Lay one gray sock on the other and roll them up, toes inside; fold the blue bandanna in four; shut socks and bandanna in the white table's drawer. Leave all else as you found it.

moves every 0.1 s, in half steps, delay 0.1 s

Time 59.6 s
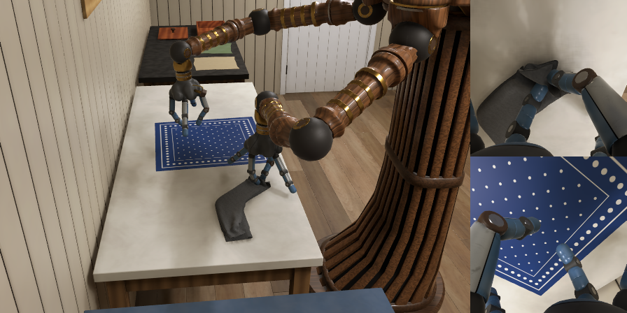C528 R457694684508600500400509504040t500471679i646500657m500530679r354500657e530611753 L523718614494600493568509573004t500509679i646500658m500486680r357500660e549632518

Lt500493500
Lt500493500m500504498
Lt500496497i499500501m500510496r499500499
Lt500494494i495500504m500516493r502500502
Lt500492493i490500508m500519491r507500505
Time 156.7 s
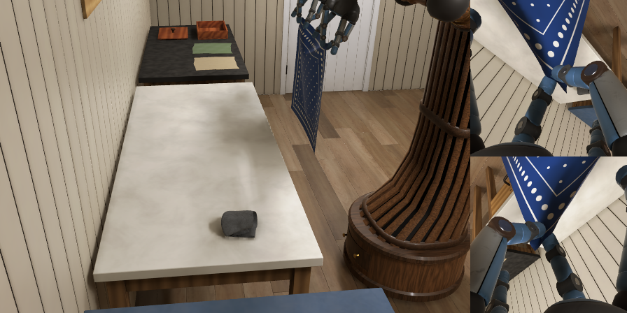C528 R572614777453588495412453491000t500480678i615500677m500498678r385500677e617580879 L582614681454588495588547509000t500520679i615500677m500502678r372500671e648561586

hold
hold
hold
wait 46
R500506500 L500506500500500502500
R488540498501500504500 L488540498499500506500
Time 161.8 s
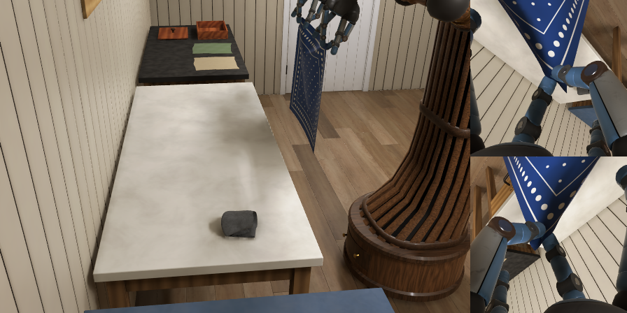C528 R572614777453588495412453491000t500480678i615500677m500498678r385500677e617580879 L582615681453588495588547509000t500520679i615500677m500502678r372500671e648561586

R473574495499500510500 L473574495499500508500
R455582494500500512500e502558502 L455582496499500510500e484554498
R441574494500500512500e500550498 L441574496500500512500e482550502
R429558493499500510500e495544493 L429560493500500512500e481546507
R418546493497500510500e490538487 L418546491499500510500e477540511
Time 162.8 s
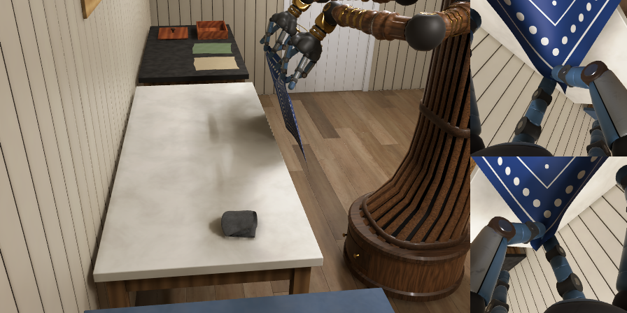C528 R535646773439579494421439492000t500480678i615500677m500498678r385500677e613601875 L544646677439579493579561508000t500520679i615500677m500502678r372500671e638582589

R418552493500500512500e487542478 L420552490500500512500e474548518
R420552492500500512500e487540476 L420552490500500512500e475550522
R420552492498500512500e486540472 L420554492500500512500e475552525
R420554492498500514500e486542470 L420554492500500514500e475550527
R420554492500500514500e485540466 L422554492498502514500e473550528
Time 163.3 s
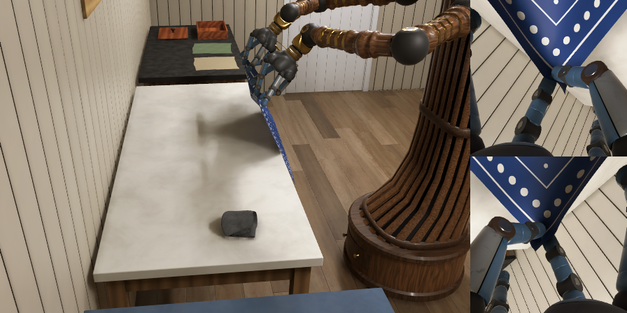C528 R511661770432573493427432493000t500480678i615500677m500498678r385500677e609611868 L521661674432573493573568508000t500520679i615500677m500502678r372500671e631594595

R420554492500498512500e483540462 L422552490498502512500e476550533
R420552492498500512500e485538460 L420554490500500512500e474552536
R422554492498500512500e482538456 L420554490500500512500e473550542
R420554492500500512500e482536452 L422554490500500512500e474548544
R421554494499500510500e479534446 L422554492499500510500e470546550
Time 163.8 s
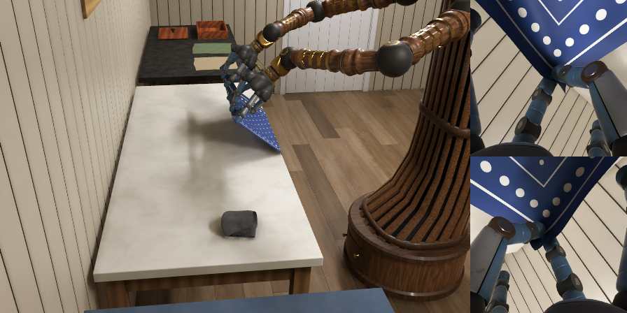C528 R488676768425566493434425493000t500480678i615500677m500498678r385500677e604621857 L497676672425566492565575507000t500520679i615500677m500502678r372500671e624607605

R421554494499500508500e476530441 L420554492499500508500e467542559
R420552492499500508500e475526435 L420554490499500508500e468540563
R420552492499500508500e474522429 L422552490501502508500e467540569
R422554492499500508500e473522421 L422554492501502508500e466540577
R425550494499500508500e473518415 L424550492499500506500e463536588
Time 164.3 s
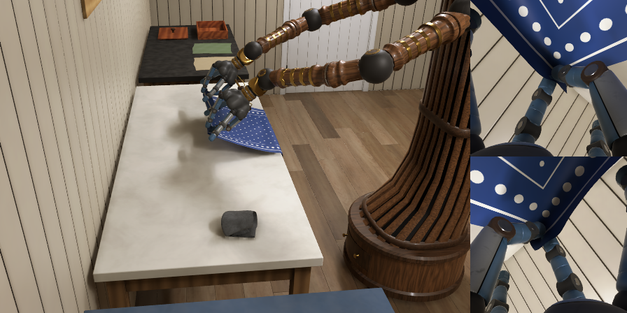C528 R464692766421561492439421494000t500480678i615500677m500498678r385500677e598628841 L474692670421561492561579506000t500520679i615500677m500502678r372500671e616617620

R437538496 L438538492499500504500e467528583
R453524496 L453524494e473518574
R459518495 L459518495e474514578
R463514497 L463516497e475512582
R478508499 L479508497e484508559
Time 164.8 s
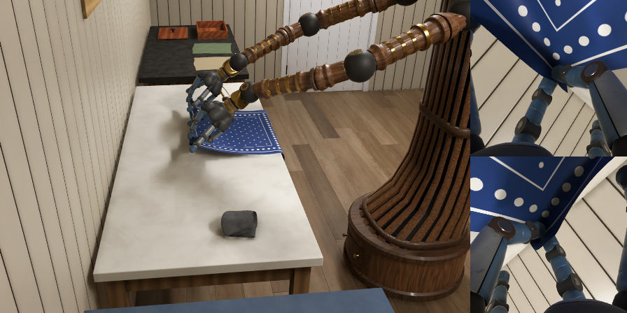C528 R448702764420559492441419494000t500480678i615500677m500498678r385500677e592629823 L457702668420559492559580506000t500520679i615500677m500502678r372500671e608623639

hold
hold
hold
hold
hold
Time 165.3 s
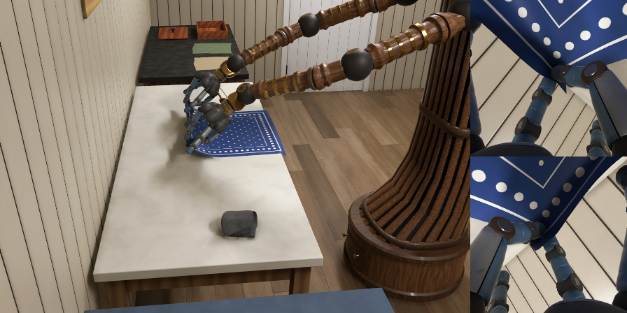C528 R446702764419559492442419494000t500480678i615500677m500498678r385500677e591629818 L456702668420559492559581506000t500520679i615500677m500502678r371500671e606623644

hold
hold
hold
hold
hold
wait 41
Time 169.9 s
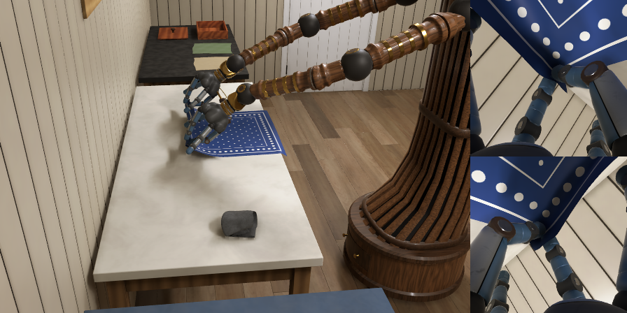C528 R446703764419559492442419494000t500480678i615500677m500498678r385500677e591629818 L455703668420559492559581506000t500520679i615500677m500502678r372500671e606623644

hold
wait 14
R529482502 L531484504
R555466507 L557468507
R568458509500500498500 L570456507e525486428
R574454508 L576452510500500498500e527480432
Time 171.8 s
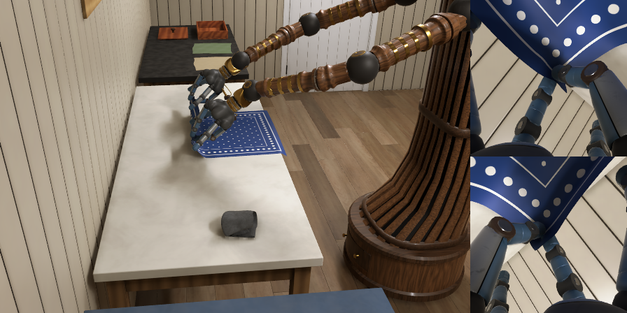C528 R453698765420559492441419494000t500480678i615500677m500498678r385500677e593630827 L463698669420559492559581506000t500520679i615500677m500502678r372500671e610622635

R580452512 L584452509e528480434
R588456513500500498500 L590458512502500498500e534484435
R592462512501500496500e531494565 L594462512501500496500e535488441
R596476511e532498558 L599474513e536492449
R599486513499500494500e537506554 L601486513501500496500e534498455
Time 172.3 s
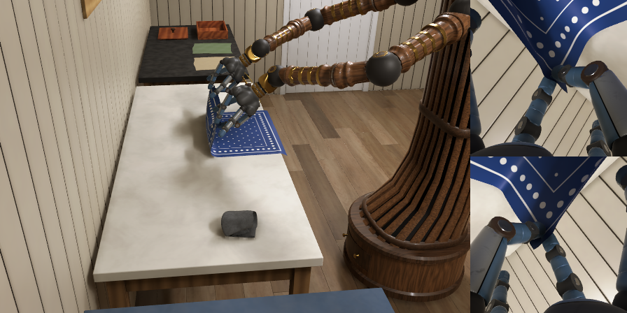C528 R477686768420560492440420494000t500480678i615500677m500498678r385500677e602629848 L488686672421560492560580506000t500520679i615500677m500502678r371500671e620617613

R601498513e541514547 L603498513501500494500e535508459
R599510513501500496500e542520543 L601510513e536516467
R592526512e543530535 L595526514e535526475
R584538511e546538528 L588540511e534536481
R582548509500500500500e550542524 L582548511498500500500e534544485
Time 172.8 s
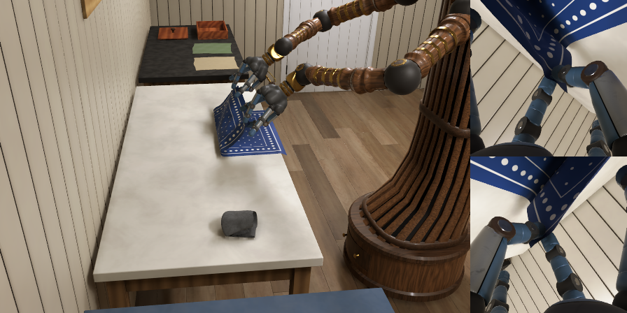C528 R503689772422562492438422494000t500480678i615500677m500498678r385500677e615634863 L515689676422562492562578507000t500520679i615500677m500502678r372500671e631620601

R580550510e551542521 L580550512498500502500e535546489
R574550510500500502500e551542517 L578550510e535544491
R568548509e548538514 L572548509e533542494
R559542506e541532509 L560542508e528538496
R551538505500500500500e537528507 L551538505500500502500e524532499
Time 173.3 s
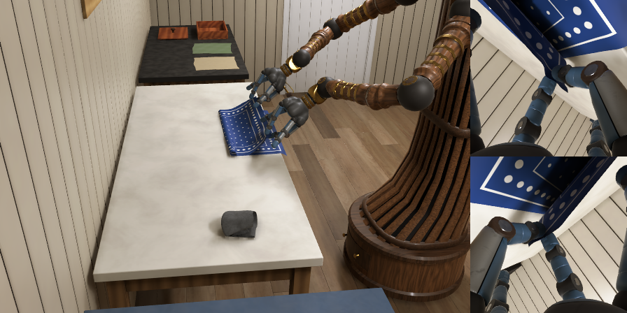C528 R524703775421561492439421494000t500480678i615500677m500498678r385500677e630646869 L536703678422562492561579506000t500520679i615500677m500502678r372500671e642632597

R547538506e535526505 L549538506e524530499
R547536506500500502500e535524505 L549536506e524530501
R547536506e535522505 L547536508e522530501
R545534506e533522504 L545534506500500502500e520526501
R527520505e518512502 L529520504e512516502
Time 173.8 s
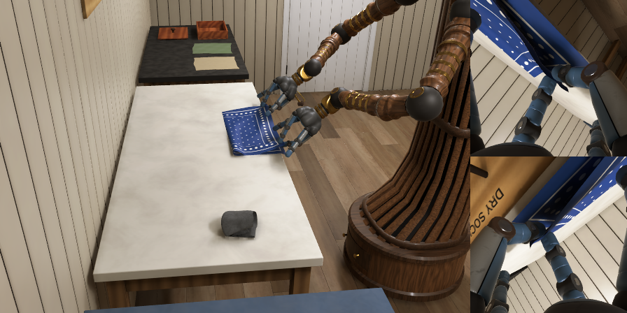C528 R537714777421560492440420494000t500480678i615500677m500498678r385500677e642653872 L549714680421561492560580506000t500520679i615500677m500502678r372500671e650641597

R508504501e502502498
Re496500497
hold
hold
hold
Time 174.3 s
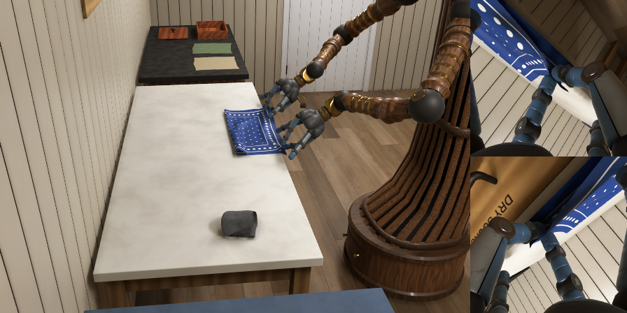C528 R538715777421560492440420494000t500480678i615500677m500498678r385500677e644655872 L551715680421560492560580506000t500520679i615500677m500502678r372500671e652643597

hold
hold
R502498500
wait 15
Ri501500500
Rt500505497i507500497m500498498r493500497 Lt500493496i507500497m500501498r496500497
Rt500500499i516500492m500513502r483500491 Lt500500498i520500489m500486502r491500493
Rt500495500i522500487m500525503r474500484 Lt500504500i524500486m500479500r483500487
Rt500494501m500526501r480500486 Lt500507501i519500487m500471503r483500486
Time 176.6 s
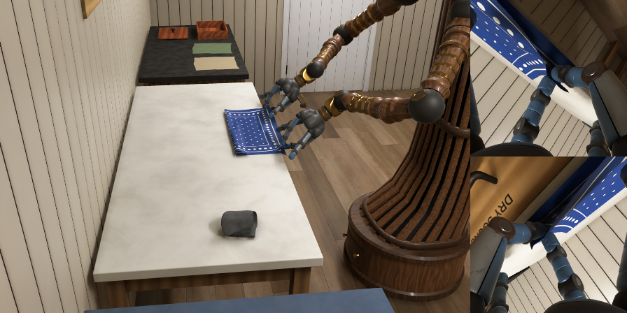C528 R539715777421560492440420494000t500481678i623500674m500501678r377500674e644655872 L551715680421560492560580506000t500519678i623500673m500499678r370500671e652643597

Ri514500489m500517500r486500489 Lt500505501i513500490m500482501r487500489
Ri510500492
Rm500502500
Lr496500496
Lr496500496
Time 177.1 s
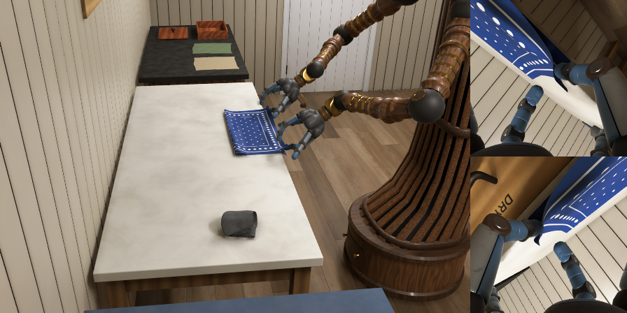C528 R539715777421560492440420494030t500475679i646500657m500525679r354500658e644655872 L551715680421560492560580506031t500525679i646500658m500475679r357500660e652643597

hold
Lm500501500
R504498501 L504498499
R519496504 L522496499
R537492505 L542490500
R545488506e520498514 L548474498501500494500
R545484502e514494514 L543456490500500486500e497462476
R534466500501500490500 L530438480501500478500e486434470
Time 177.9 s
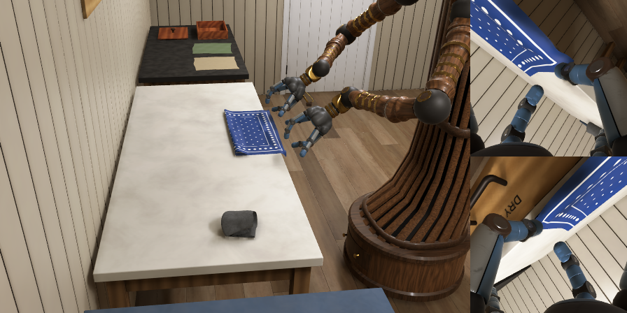C528 R546713778421560492440420494030t500475679i646500657m500525679r354500658e649655875 L559711680423563493563578506030t500525679i646500658m500476679r357500660e655642594

R524446495503500477500 L521428473504498469500e482418468
R512440482505498473500 L524434456506492467500e497422464
R502444469505494473500 L532450435508486471500e519434461
R492458457507486475500 L536466419510480472500e539446459
R483474446509478479500 L539476410510478472500e551456459
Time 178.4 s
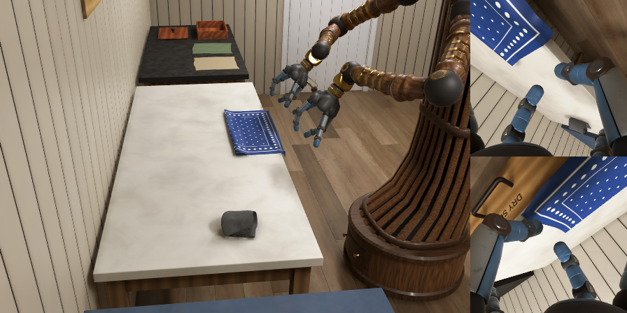C528 R551701773435575491426434489030t500475679i646500657m500525679r354500658e638645877 L568696667442581492580558516030t500525679i646500658m500476679r357500660e656623584

R476486441510474481500 L540480408511478474500e556460462
R476492439508474481500 L540482406511476474500e556460464
R476492439506476481500 L540482406511476474500e554458469
R476492439506476483500 L540482406511476474500
R476490441508474483500 L540482406511476474500
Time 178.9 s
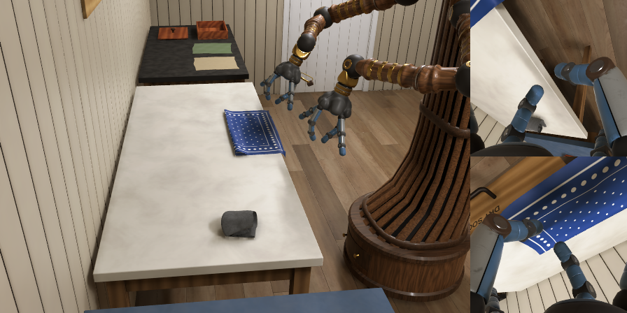C528 R545698756453587485420450466030t500475679i646500657m500525679r354500658e616631866 L580692641465593491585536539030t500525679i646500658m500476679r357500660e673612573

R474490441508474483500 L540484406510476472500e542468482
R474492439506474481500 L540482406511478474500e540464485
R476494441508474481500 L538482406511478474500e537470487
R476492441508476483500 L540482406511476474500e529478492
R476492443506478485500 L539484412511478474500e525478493
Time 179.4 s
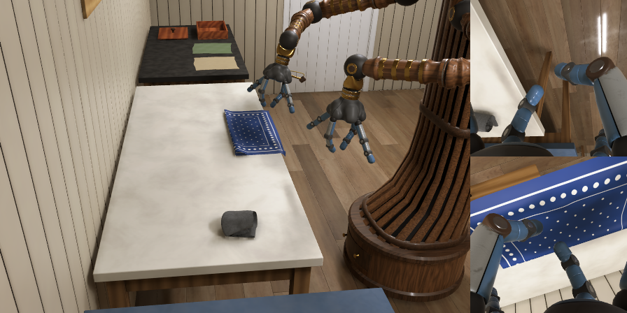C528 R538697739473595483424468443030t500475679i646500657m500525679r354500658e599620849 L592688615490599496579510560030t500525679i646500658m500476679r357500660e688603568

R485492464503484490500 L525488444506486483500
L508494483
hold
hold
hold
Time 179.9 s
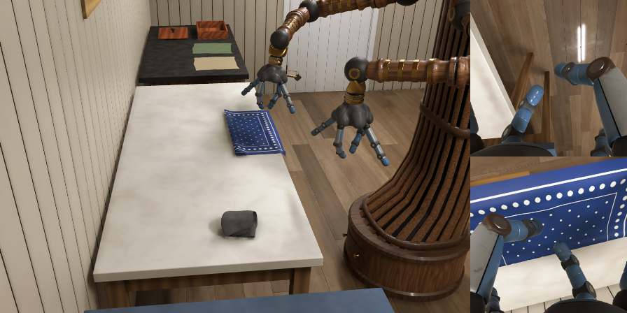C528 R535696732481597483428474435030t500475679i646500657m500525679r354500658e593617839 L596686605500600500574500567030t500525679i646500658m500476679r357500660e692600566

hold
R502500500
R500500502 L500500502
hold
hold
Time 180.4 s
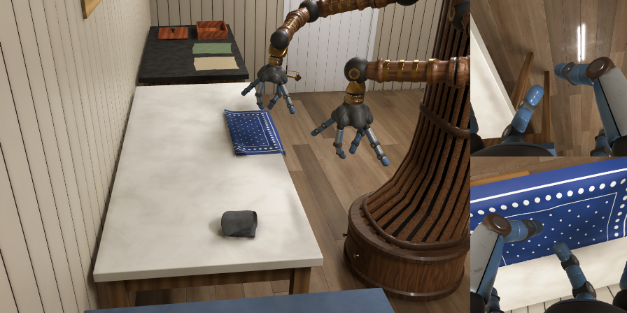C528 R535696732481597483428474435030t500475679i646500657m500525679r354500658e593617839 L596687605500600500574500567030t500525679i646500658m500476679r357500660e692600566

hold
hold
B500501497
B500506489
B501512477
R502500500 B501519465
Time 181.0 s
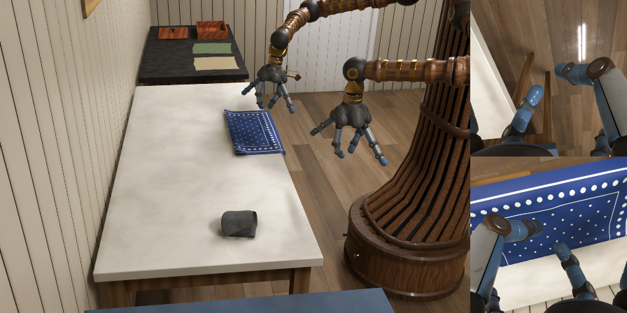C528 R535696734481597483427474436030t500475679i646500657m500525679r354500658e594617840 L594687606500600500575500566030t500525679i646500658m500476679r357500660e689600566

B502525454
B503530444
B503534436
B503536431
B504538427
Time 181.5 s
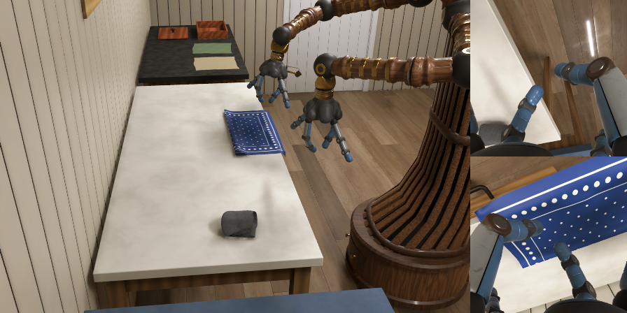C528 R537697755478597487416474451030t500475679i646500657m500525679r354500658e616617847 L571687618500600500587500550030t500525679i646500658m500476679r357500660e657600560

B504538426
B504537428
R502498502 B504536432
B503533438
B502528446
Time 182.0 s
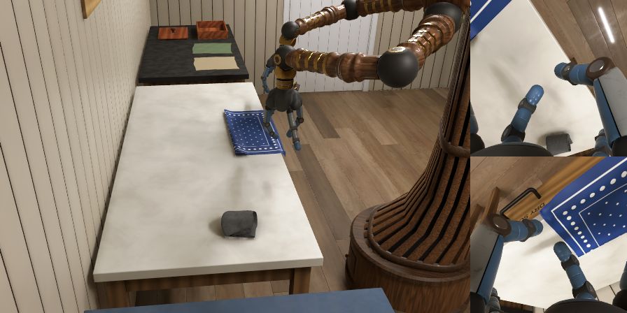C528 R548697783475597493406474476030t500475679i646500657m500525679r354500658e649617851 L542687643500600500597500524030t500525679i646500658m500476679r357500660e608600564

B502523455
B501517466
B500511479
hold
hold
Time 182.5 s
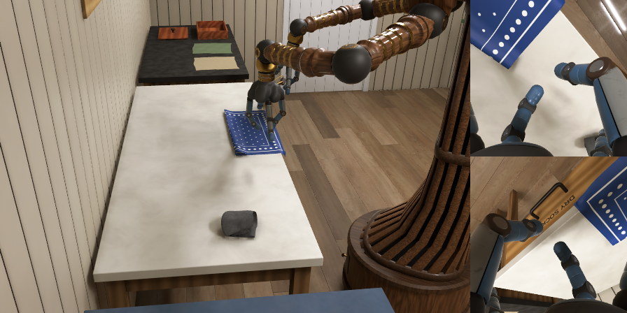C528 R557697798474597497404474491030t500475679i646500657m500525679r354500658e667617849 L529687660500600500600500509030t500525679i646500658m500476679r357500660e583600572

hold
hold
hold
hold
L502498500
